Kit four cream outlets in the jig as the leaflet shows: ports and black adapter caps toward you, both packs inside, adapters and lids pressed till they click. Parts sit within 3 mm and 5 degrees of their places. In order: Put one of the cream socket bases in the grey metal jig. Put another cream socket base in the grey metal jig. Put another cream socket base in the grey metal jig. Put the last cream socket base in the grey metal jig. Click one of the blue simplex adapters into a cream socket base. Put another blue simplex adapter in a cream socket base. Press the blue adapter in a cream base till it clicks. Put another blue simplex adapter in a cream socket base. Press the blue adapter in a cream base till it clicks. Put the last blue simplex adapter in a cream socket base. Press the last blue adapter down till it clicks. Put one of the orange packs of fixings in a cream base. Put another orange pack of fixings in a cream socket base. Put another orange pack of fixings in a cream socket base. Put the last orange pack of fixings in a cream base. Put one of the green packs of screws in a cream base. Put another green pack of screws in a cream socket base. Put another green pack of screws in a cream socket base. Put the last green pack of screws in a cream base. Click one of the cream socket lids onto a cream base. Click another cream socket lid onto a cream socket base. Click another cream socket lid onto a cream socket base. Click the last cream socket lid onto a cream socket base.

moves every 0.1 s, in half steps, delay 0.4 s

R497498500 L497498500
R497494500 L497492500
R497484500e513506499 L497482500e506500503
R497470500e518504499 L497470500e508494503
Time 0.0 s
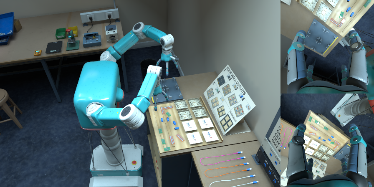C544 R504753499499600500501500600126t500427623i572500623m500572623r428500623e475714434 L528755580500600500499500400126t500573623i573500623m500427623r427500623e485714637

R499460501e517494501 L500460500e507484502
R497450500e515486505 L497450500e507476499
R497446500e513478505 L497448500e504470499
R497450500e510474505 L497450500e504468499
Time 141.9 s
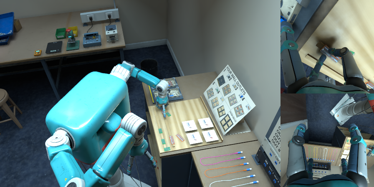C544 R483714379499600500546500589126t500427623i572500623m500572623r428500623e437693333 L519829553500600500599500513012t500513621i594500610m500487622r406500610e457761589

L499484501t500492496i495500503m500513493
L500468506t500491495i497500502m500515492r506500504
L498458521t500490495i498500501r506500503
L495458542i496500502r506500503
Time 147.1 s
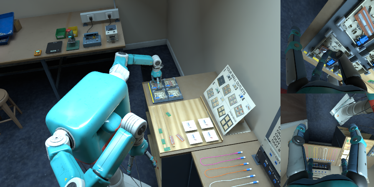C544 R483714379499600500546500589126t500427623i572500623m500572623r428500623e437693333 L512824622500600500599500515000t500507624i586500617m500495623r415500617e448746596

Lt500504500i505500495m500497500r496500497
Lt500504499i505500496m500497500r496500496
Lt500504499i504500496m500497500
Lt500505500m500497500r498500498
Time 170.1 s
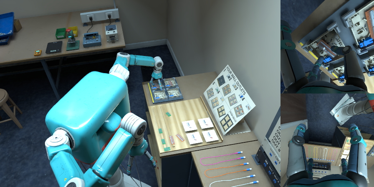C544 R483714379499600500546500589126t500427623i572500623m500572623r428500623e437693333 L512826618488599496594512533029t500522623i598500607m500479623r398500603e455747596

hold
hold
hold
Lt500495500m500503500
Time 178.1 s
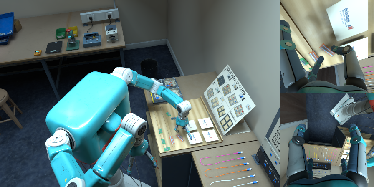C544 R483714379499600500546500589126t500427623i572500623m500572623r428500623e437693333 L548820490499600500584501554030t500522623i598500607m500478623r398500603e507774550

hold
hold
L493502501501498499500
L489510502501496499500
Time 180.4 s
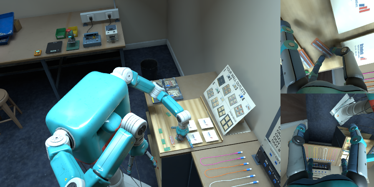C544 R483714379499600500546500589126t500427623i572500623m500572623r428500623e437693333 L547831485500600501582499557020t500516623i597500608m500482623r403500608e506777545

Li496500503r505500504
Lt500496499i495500504m500507497r505500504
Lt500495498i495500504m500508496r505500504
Li495500504m500510495r506500504
L500498503t500494497i495500503m500511495
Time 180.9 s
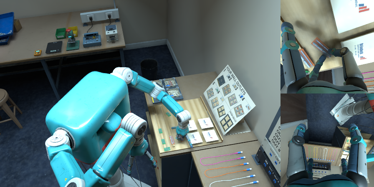C544 R483714379499600500546500589126t500427623i572500623m500572623r428500623e437693333 L547831485500600501582499557012t500512621i593500611m500487622r408500612e507777545

L500482503t500493496i497500502m500512493r504500503
L498462504t500492496i497500502m500513493r505500503
L499452517500502500500i495500503r505500503
L498454537500506500500i496500503m500513493r503500501
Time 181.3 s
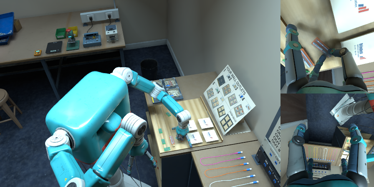C544 R483714379499600500546500589126t500427623i572500623m500572623r428500623e437693333 L547831485500600501582499557012t500512622i588500615m500487622r414500616e507777545

L498466566500508500500t500491495r503500501
L497480589500510500500r503500501
L497488600500512500500i502500499r505500502
L498494602500512500500
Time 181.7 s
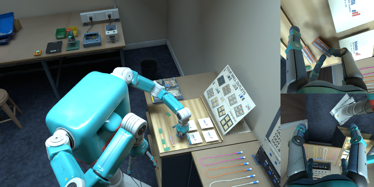C544 R483714379499600500546500589126t500427623i572500623m500572623r428500623e437693333 L547823488501600501583499556011t500512622i583500619m500487622r419500619e508774550

L499498600500512500500e461466570
L498498602500512500500e459464565
L497496600500512500500
L498496602500512500500
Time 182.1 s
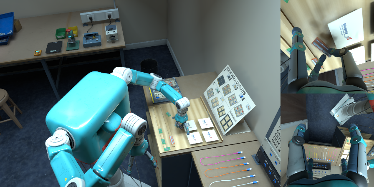C544 R483714379499600500546500589126t500427623i572500623m500572623r428500623e437693333 L547819507501600501587499549011t500512622i583500619m500487622r423500621e502766567

L498498602501512499500
L498498602501512499500
L497498603500512500500
L497498600500510500500
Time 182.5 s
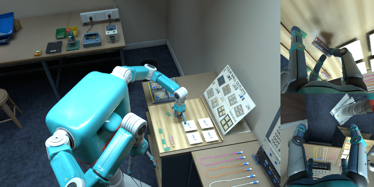C544 R483714379499600500546500589126t500427623i572500623m500572623r428500623e437693333 L547819529501600500591499541011t500512622i584500618m500487622r425500622e493757580

L498498602500510500500e465470527
L498498602501512501500
L497498600503512500500
L497498600501512499500
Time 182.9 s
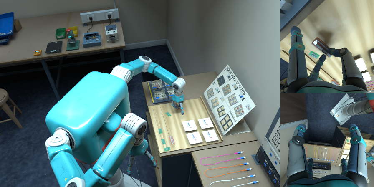C544 R483714379499600500546500589126t500427623i572500623m500572623r428500623e437693333 L547819552501600500595499533011t500512622i584500618m500487622r425500622e485747589

L497500592500512500500
L498504578500512500500
L499512555501510499500
L498518537500506500500
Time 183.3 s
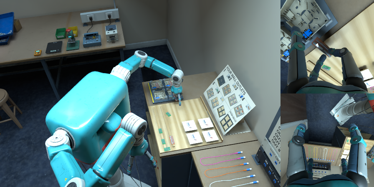C544 R483714379499600500546500589126t500427623i572500623m500572623r428500623e437693333 L546819574501600501597499524011t500512622i584500618m500487622r425500622e479742593

L498512518500504500500
hold
hold
L500498500
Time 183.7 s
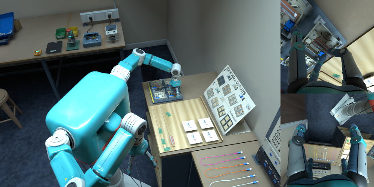C544 R483714379499600500546500589126t500427623i572500623m500572623r428500623e437693333 L546821589501600501599499516011t500512622i584500618m500487622r425500622e478742594

hold
hold
L499504499
L500510497499500501500
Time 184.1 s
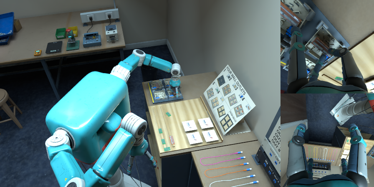C544 R483714379499600500546500589126t500427623i572500623m500572623r428500623e437693333 L546822590501600501599499515011t500512622i584500618m500487622r425500622e478742594

L500514497
L499516499
L497512500
L497506500
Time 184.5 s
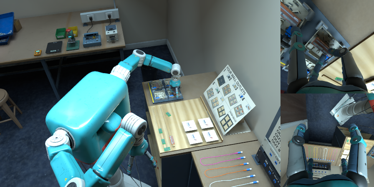C544 R483714379499600500546500589126t500427623i572500623m500572623r428500623e437693333 L546823590501600501599499515011t500512622i584500618m500487622r425500622e478742593

L496502501
L496500501
hold
hold
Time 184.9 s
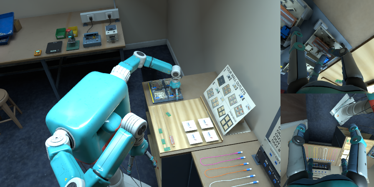C544 R483714379499600500546500589126t500427623i572500623m500572623r428500623e437693333 L546827590500600500599500515011t500512622i584500618m500487622r425500622e479745592

hold
Lt500504499i503500498m500497500r493500496
hold
Lt500504499r493500496
Lt500507501i502500498m500497500r493500496
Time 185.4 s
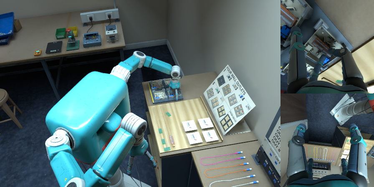C544 R483714379499600500546500589126t500427623i572500623m500572623r428500623e437693333 L546827590500600500599500515011t500512622i584500618m500487622r425500622e478745592

Lt500506502i502500498m500496500r493500496
Lt500504502i503500498m500495501r493500496
Li503500498m500494501r494500496
Lm500496501r494500495
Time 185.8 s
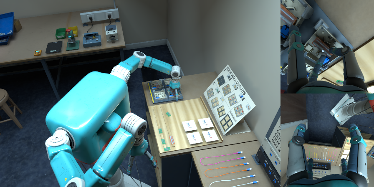C544 R483714379499600500546500589126t500427623i572500623m500572623r428500623e437693333 L546827590500600500599500515019t500517621i586500617m500485622r417500617e478745592

Li502500498m500498501r494500495
Li502500498r494500495
hold
Li503500498r497500497
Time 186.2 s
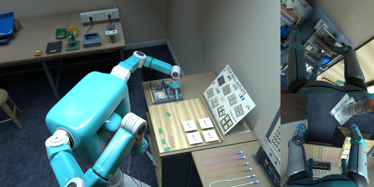C544 R483714379499600500546500589126t500427623i572500623m500572623r428500623e437693333 L546827590500600500599500515029t500521623i588500616m500479622r409500612e478745592

L500494500i503500498r497500498
L500480500
L499464496i502500498r499500499
L494462473i502500498r499500499e491482508
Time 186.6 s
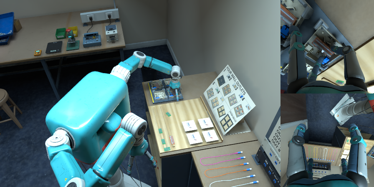C544 R483714379499600500546500589126t500427623i572500623m500572623r428500623e437693333 L546827590500600500599500515029t500521623i586500617m500478623r404500608e478745592

L491470443
L491482419i503500498r500500499
L490492403i503500498r500500499
L488496397r501500500
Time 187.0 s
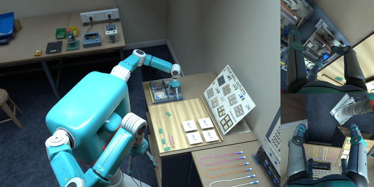C544 R483714379499600500546500589126t500427623i572500623m500572623r428500623e437693333 L545821587500600500599500515029t500521623i588500616m500479623r402500606e478741594

L487498396499498501500i502500498r499500499
L489498396i502500498r498500499
L489498396i502500498
L488498395i503500498r499500499
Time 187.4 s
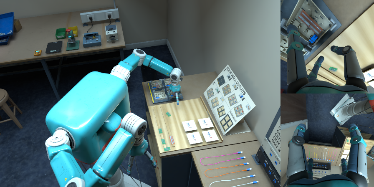C544 R483714379499600500546500589126t500427623i572500623m500572623r428500623e437693333 L543819567500600501599500515029t500521623i589500615m500479623r404500608e479742593

L487496396i503500498r499500499e530548467
L488496397
L489498396i502500498r500500499
L489498396i502500498
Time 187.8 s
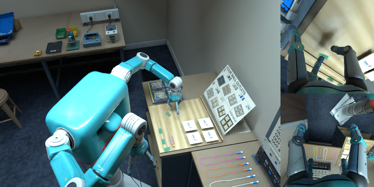C544 R483714379499600500546500589126t500427623i572500623m500572623r428500623e437693333 L541820547500600500599500516029t500521623i588500616m500479623r402500607e484746590

L488498395i502500498
L488496397i503500498r498500499
L488496397i503500498r498500499
L488498397r498500498
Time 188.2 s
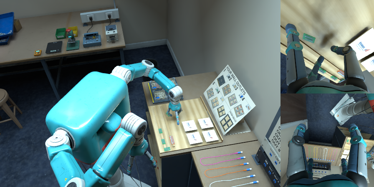C544 R483714379499600500546500589126t500427623i572500623m500572623r428500623e437693333 L538820524500600500599500516029t500521623i590500614m500479623r403500607e491757582

L486498399i502500498
L489500410500498500500i502500498r499500499
L491502422i502500498
L492506440i503500498
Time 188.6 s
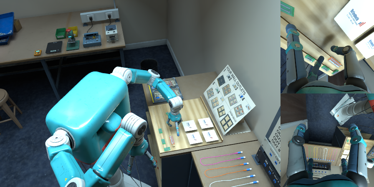C544 R483714379499600500546500589126t500427623i572500623m500572623r428500623e437693333 L536820501500600500599500516029t500521623i590500614m500479623r402500607e500767567

L494510457i503500498
L497506479
L497500494i502500498
Li502500498
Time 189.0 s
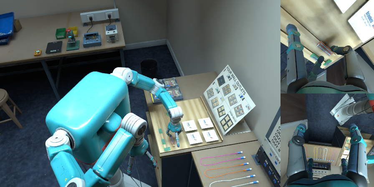C544 R483714379499600500546500589126t500427623i572500623m500572623r428500623e437693333 L534820483500600501599500517029t500521623i589500614m500479623r402500606e507774551

hold
L499498501
L493502504i503500498
L485508508499502499500
L490518507
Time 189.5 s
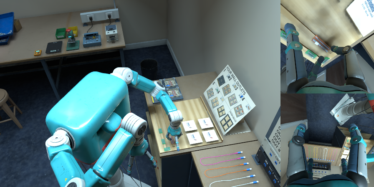C544 R483714379499600500546500589126t500427623i572500623m500572623r428500623e437693333 L533822478500600501599500517029t500521623i591500613m500479623r402500606e508776546

L496524504i502500498
L497522500i502500498
L497518500i502500498
L499512501i502500498
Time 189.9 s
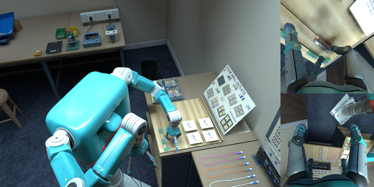C544 R483714379499600500546500589126t500427623i572500623m500572623r428500623e437693333 L532824480501600500599499516029t500521623i592500612m500479623r402500606e506777547

L499506501i503500497
Li503500497
L500498500i503500497
L500498500
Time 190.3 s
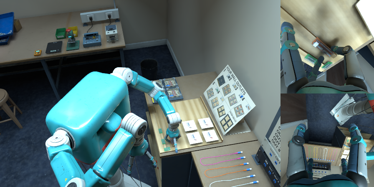C544 R483714379499600500546500589126t500427623i572500623m500572623r428500623e437693333 L532829479500600500599500516029t500521623i594500610m500479623r402500606e505778547

hold
Lt500496500i499500501m500504500r502500502
Lt500495500m500505500
Lt500495500m500505500
Lt500495500i499500501m500505500
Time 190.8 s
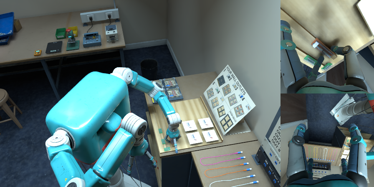C544 R483714379499600500546500589126t500427623i572500623m500572623r428500623e437693333 L532829479501600500599499516029t500521623i598500607m500479623r402500606e505778547

Lt500497500m500505500
Lt500496498m500506497r501500501
Lt500494496i498500502m500509495r504500503
Li497500503r505500504
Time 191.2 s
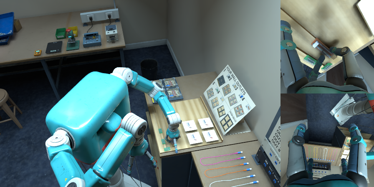C544 R483714379499600500546500589126t500427623i572500623m500572623r428500623e437693333 L532829479501600500599499516020t500516624i596500608m500483624r403500608e505778547

Lt500494498i496500503m500509497r505500504
Lt500495499i495500504m500507497
Li495500504m500509496r504500503
Lt500494497i495500504m500510495r505500503
Lt500493496i494500504m500511494r505500504
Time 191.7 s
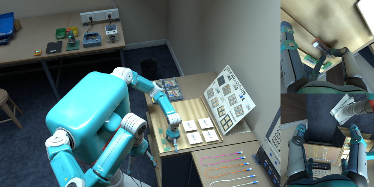C544 R483714379499600500546500589126t500427623i572500623m500572623r428500623e437693333 L532829479501600500599499516012t500512621i594500610m500487621r408500611e505778547

L499498501t500492496i494500504m500513494r505500503
L499484501i494500504m500514493r505500503
L498466504t500491495i494500503m500515492r506500503
L497456524i494500503m500514492r505500503
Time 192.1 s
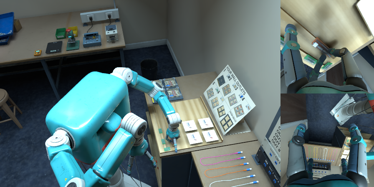C544 R483714379499600500546500589126t500427623i572500623m500572623r428500623e437693333 L532829479501600500599499516011t500512622i588500615m500487622r413500615e505778547

L493458549i495500503r504500502
L489470575i495500502r504500502
L487486593r504500502
L487494601
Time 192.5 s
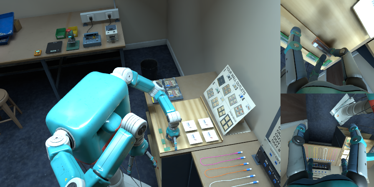C544 R483714379499600500546500589126t500427623i572500623m500572623r428500623e437693333 L531823482501600500599499516011t500512622i580500619m500488622r419500619e506776549

L485496603
L487496601
L487498601
L487498601
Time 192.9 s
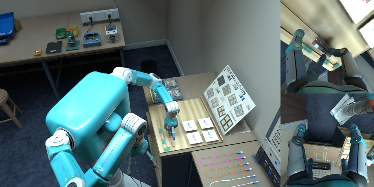C544 R483714379499600500546500589126t500427623i572500623m500572623r428500623e437693333 L529820500501600500599499516011t500512622i575500621m500488622r423500621e499768567

L485498603
L487496601
L487496601
L485498603
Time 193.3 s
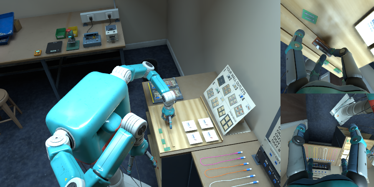C544 R483714379499600500546500589126t500427623i572500623m500572623r428500623e437693333 L527819520500600500599500516011t500512622i575500621m500488622r424500621e491759580

L485498603
L487498601501500499500
L487498604
L487498604
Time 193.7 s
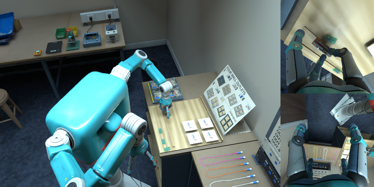C544 R483714379499600500546500589126t500427623i572500623m500572623r428500623e437693333 L524819542500600500599500516011t500512622i575500621m500488622r424500621e480743593

L487498598
L487502590
L488506576
L492514556
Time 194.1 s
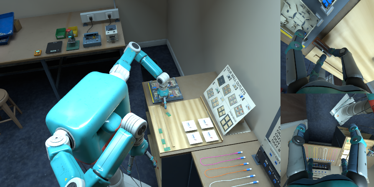C544 R483714379499600500546500589126t500427623i572500623m500572623r428500623e437693333 L521819567501600500599499516011t500512622i575500621m500488622r424500621e467728599

L494518535
L498512518
hold
hold
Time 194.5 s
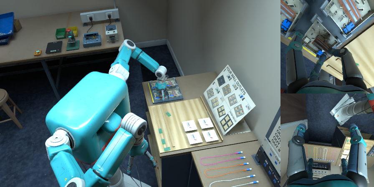C544 R483714379499600500546500589126t500427623i572500623m500572623r428500623e437693333 L519820583501600500599499516011t500512622i575500621m500488622r424500621e461726600

hold
L497504497500502500500
L497510497
L500514497
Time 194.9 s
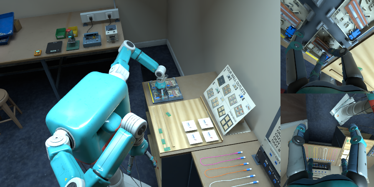C544 R483714379499600500546500589126t500427623i572500623m500572623r428500623e437693333 L518823586501600500599499516011t500512622i575500621m500488622r424500621e460727600

L499514499
L497510500
L497506500
L497502500
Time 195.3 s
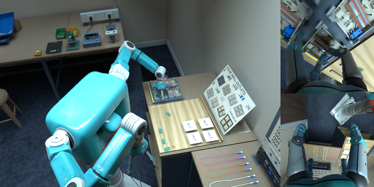C544 R483714379499600500546500589126t500427623i572500623m500572623r428500623e437693333 L518825586501600500599499515011t500512622i575500621m500488622r424500621e460728600

L496500498
hold
L497498500
hold
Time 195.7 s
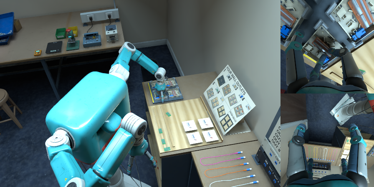C544 R483714379499600500546500589126t500427623i572500623m500572623r428500623e437693333 L518827585501600500599499515011t500512622i575500621m500488622r424500621e461730600

hold
Lt500504500i505500498m500497500r494500497
Lt500504499i507500497r493500496
Lt500504499i507500496m500497500r493500496
Lt500506500i507500496m500497500r493500496
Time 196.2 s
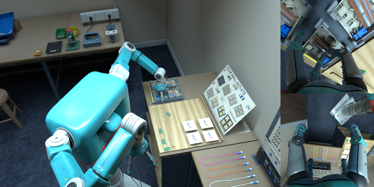C544 R483714379499600500546500589126t500427623i572500623m500572623r428500623e437693333 L517827585501600500599499515011t500512622i575500621m500488622r424500621e460730600

Lt500505502i507500496m500497500r493500496
Li507500496m500496501r493500496
Lt500502501i506500496m500495501r494500495
Li506500495m500495501r495500496
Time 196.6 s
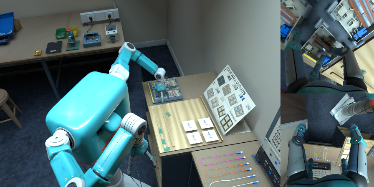C544 R483714379499600500546500589126t500427623i572500623m500572623r428500623e437693333 L517827585501600500599499515017t500516621i582500618m500486622r417500618e460730600

Li505500496r496500496
Li506500495r494500495
Li506500495r494500495
Li505500496
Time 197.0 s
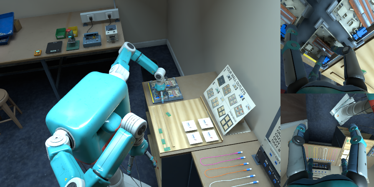C544 R483714379499600500546500589126t500427623i572500623m500572623r428500623e437693333 L517827585501600500599499515027t500521623i590500613m500481623r409500612e460730600

L500496500r498500498
L500480500
L500462497499504501500i502500498
L505462479499514501500
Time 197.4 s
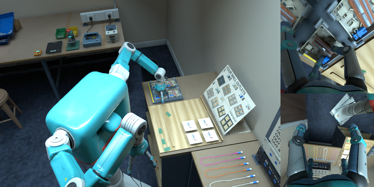C544 R483714379499600500546500589126t500427623i572500623m500572623r428500623e437693333 L517827585501600500599499515029t500521623i597500607m500479623r402500607e460730600

L511472455500528500500i502500498
L516484431500544500500i502500498
L520492415500556500500i502500498
L523496409500562500500
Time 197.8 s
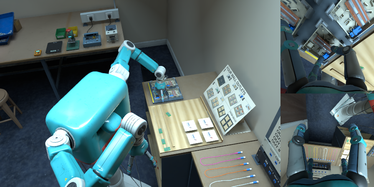C544 R483714379499600500546500589126t500427623i572500623m500572623r428500623e437693333 L518821583500600499600500510029t500521623i600500605m500479623r402500606e461726600

L521498408500564500500
L521498408499564501500
L521498410499562501500
L518502419499562499500
